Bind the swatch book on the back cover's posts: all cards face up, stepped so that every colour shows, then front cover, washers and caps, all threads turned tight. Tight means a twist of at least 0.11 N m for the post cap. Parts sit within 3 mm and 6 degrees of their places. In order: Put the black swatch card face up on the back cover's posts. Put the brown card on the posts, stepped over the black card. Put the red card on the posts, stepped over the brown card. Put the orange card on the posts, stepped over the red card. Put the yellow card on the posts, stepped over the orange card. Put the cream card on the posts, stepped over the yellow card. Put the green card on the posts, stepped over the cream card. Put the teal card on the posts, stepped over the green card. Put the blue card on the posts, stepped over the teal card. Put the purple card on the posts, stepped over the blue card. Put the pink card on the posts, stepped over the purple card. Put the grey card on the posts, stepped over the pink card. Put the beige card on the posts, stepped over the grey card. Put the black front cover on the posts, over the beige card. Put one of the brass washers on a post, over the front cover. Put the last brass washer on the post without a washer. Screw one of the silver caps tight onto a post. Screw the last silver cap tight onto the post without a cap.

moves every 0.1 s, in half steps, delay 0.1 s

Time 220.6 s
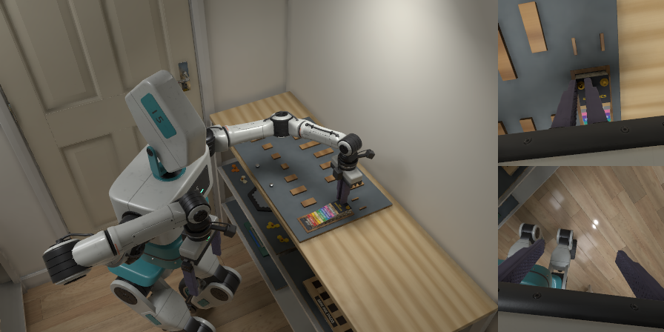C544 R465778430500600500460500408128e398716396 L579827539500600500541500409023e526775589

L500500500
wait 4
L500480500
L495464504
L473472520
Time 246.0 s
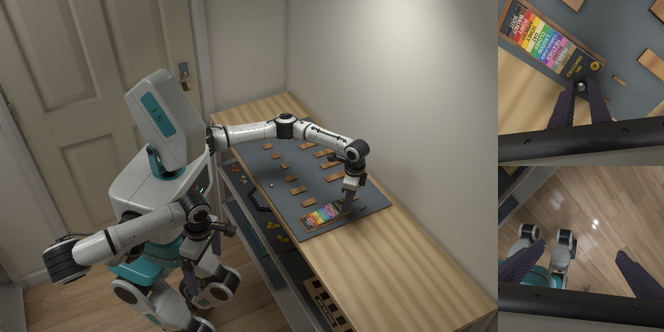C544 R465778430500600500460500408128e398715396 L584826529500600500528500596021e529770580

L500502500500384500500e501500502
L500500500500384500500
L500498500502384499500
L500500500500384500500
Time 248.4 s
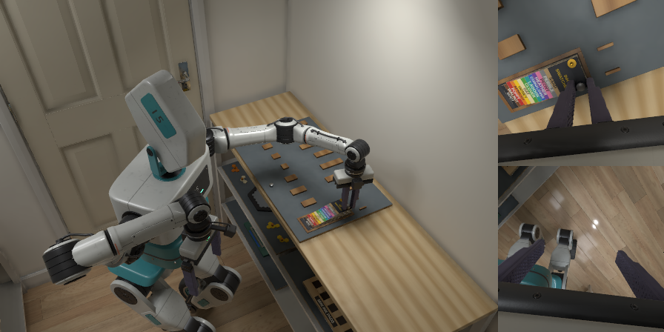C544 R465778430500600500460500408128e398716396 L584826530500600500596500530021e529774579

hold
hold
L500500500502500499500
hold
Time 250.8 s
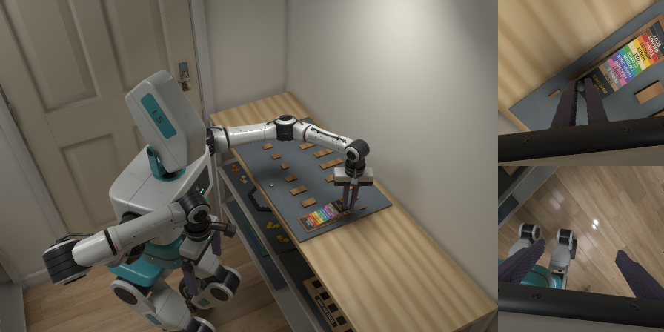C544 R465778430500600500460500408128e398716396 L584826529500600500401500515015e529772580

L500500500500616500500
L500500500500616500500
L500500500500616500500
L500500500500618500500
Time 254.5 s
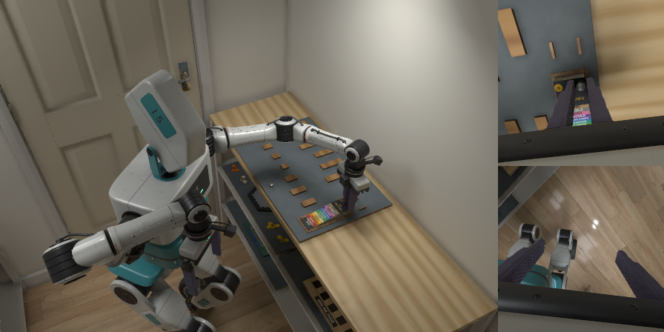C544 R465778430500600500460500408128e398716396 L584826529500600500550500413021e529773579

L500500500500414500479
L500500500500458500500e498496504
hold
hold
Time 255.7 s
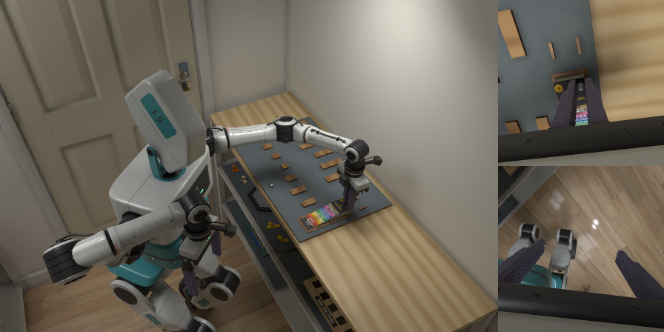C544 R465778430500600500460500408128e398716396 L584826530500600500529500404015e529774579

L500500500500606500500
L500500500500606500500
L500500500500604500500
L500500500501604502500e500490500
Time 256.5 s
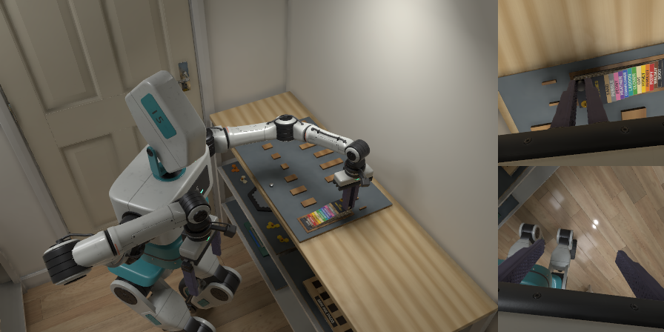C544 R465778430500600500461500408128e398716396 L584826530500600500404500473015e529772579

L500500500500606500500
L500500500500606500500e501492502
L500500500500606500500
L500500500500606500500
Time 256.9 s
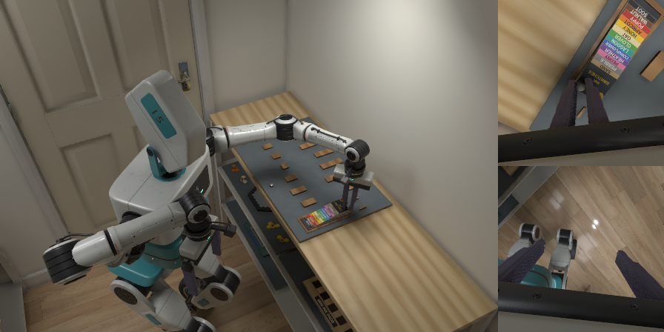C544 R465778430500600500461500408128e398716396 L584826530500600500413500550016e529771580

L500500500500582500500
L500500500500540500500
hold
hold
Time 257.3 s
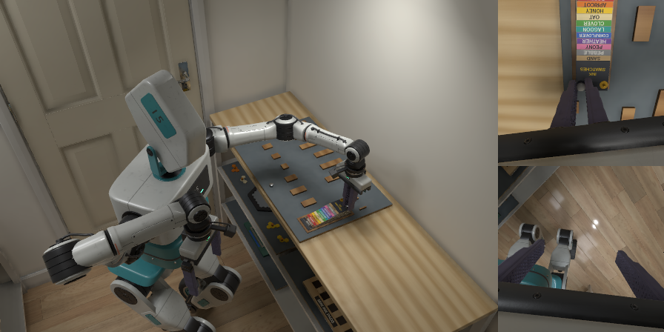C544 R465778430500600500460500408128e398716396 L584826530500600500446500584015e529771580

L500500500500544500500
L500500500500588500500
L500500500500602500500e501494502
L500500500500596500500
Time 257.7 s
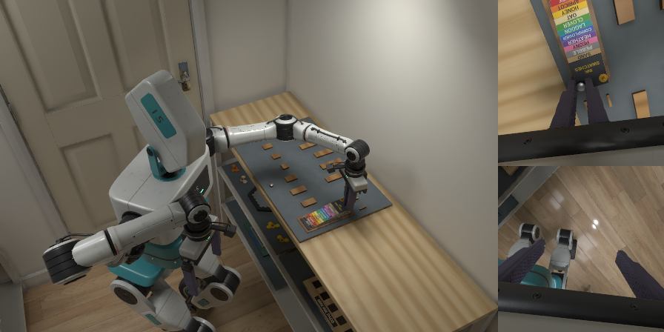C544 R465778430500600500460500408128e398716396 L584826530500600500485500599016e529771580

L500500500500560500500
L500500500500522500500
hold
hold
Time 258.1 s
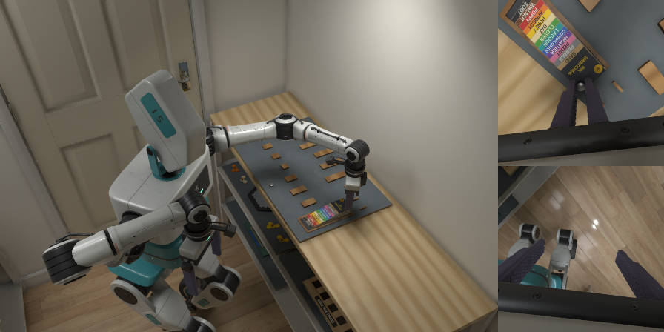C544 R465778430500600500460500408128e398715396 L584826530500600500521500598015e529771580

L500500500500500500510
L500500500500500500508
hold
hold
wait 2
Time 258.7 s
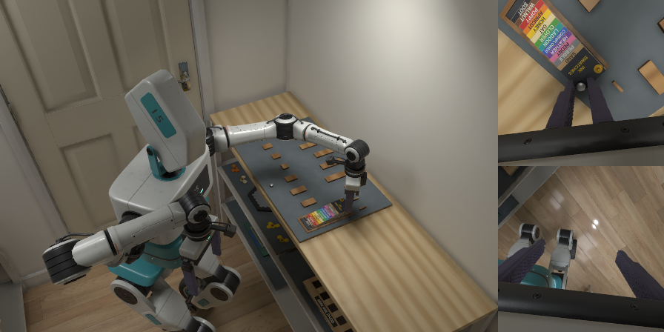C544 R465778430500600500460500408128e398715396 L584826529500600500521500598023e529771580

L500498500
L500484500
L497470502500494500500
L484478509500460500500
L469492518500426500500e487498540
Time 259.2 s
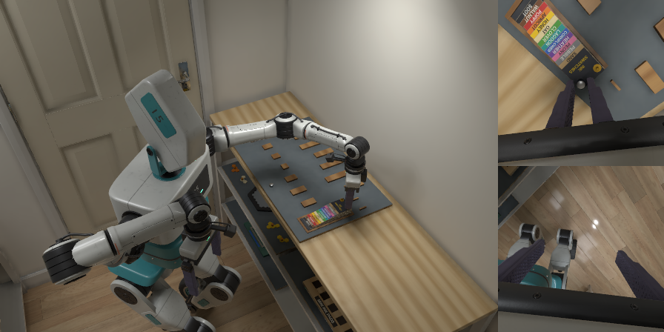C544 R465778429500600500460500408128e398715396 L582822530500600500508500600023e529769581

L455500526500412500500
L445500530498408501500
L441502531498408501500
L441500531501408502500
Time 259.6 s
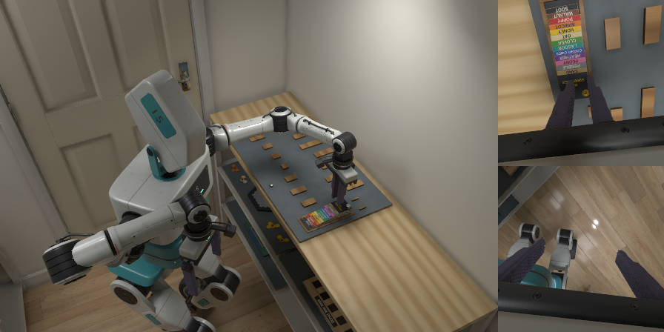C544 R465778430500600500461500408128e398716396 L573822536501600500451501587023e526770590

L442500533500408503500e474500552
L441500534498408501500e469498553
L441500534500408503500e468500548
L441500531500408503500e469500545
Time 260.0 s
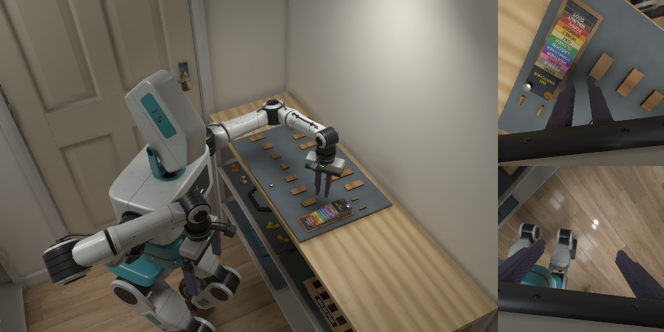C544 R465778430500600500460500408128e398716396 L560822543501600500406501535023e519771603

L441500531500408503500
L442500533501408502500
L442500533501408502500
L441500534500408503500
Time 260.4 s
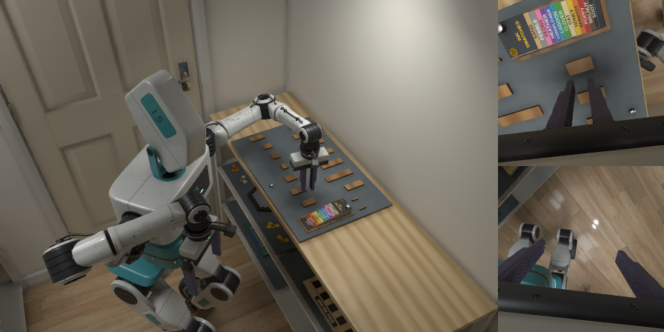C544 R465778430500600500460500408128e398716396 L545822551501600500409501458023e510771615

L439500532498408501500
L442500533498408501500
L442500533500408503500
L442502533500408503500
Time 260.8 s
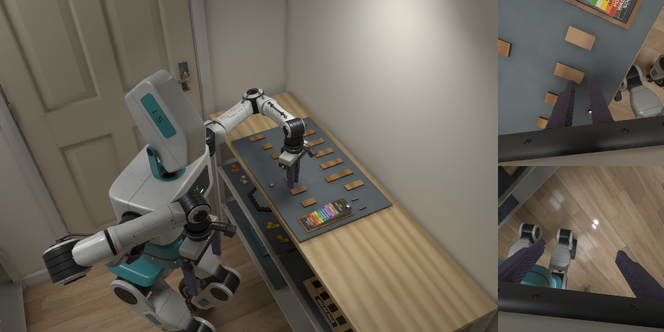C544 R465778430500600500460500408128e398716396 L534822558501600500450500414023e502771622

L441506531500408503500
L444512532501410502500
L451518528501416502500
L461524521498428501500
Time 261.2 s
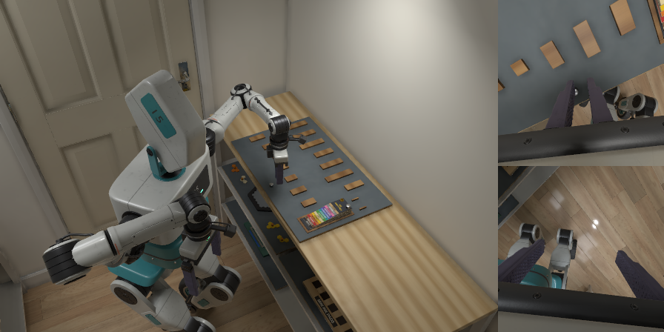C544 R465778430500600500460500408128e398716396 L521824565501600500516500401023e490770630

L471524514498458501500
L480520510
L492512506501498502500
L498504501
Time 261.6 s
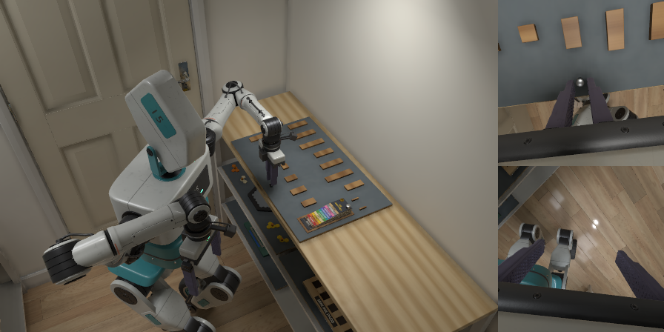C544 R465778430500600500460500408128e398716396 L515828568500600500541500409023e481769634

hold
L500500500
L500502500
L500514500500506500500
L498526501500510500500
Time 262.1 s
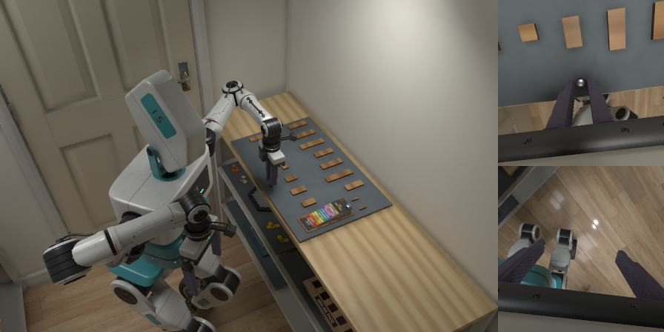C544 R465778430500600500460500408128e398716396 L515829568500600500541500409023e481769634

L498526501500508500500
L500520500500504500493
L500510500500502500500
hold
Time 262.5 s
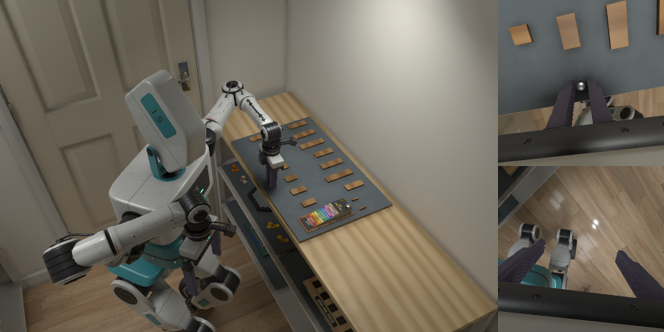C544 R465778430500600500460500408128e398716396 L515834568500600500536500407023e480768634

hold
hold
L500500500500500500493
hold
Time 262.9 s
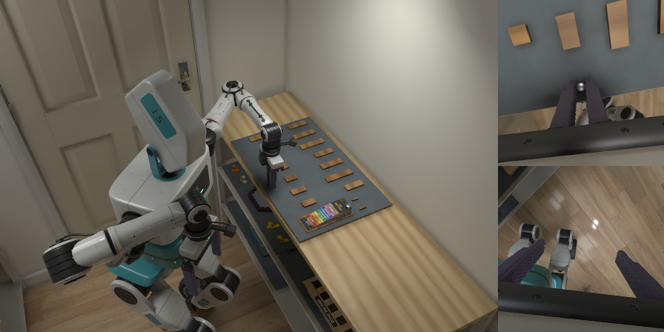C544 R465778430500600500460500408128e398716396 L515834568500600500536500407016e480768634

hold
L500498500
L500488500
L502474499
L504454499
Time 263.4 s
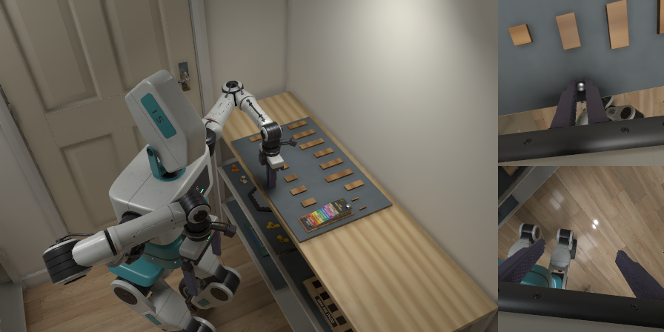C544 R465778430500600500460500408128e398716396 L515832568500600500536500407015e480768634

L512440493500496500500
L543454478500476500500
L574478463500452500500
Re500500500 L588494455500438500500e588506450
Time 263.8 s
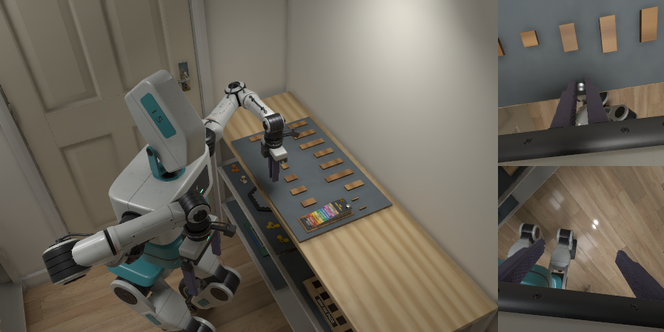C544 R465778430500600500460500408128e398716396 L520822566500600500543500410015e486769631

L593500454500430500500
L594498453500428497500
L593502454500426497500
L593502454500426497500
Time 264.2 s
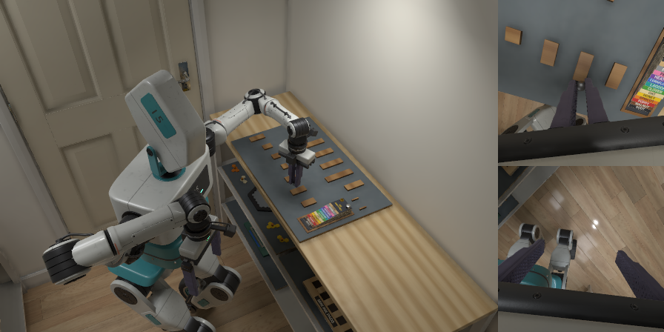C544 R465778430500600500460500408128e398716396 L539822555498600500582501442015e505771619

L593502454500428497500
L594502453499428496500
L594500453499426496500e549494432
L591500455500426497500e544490425
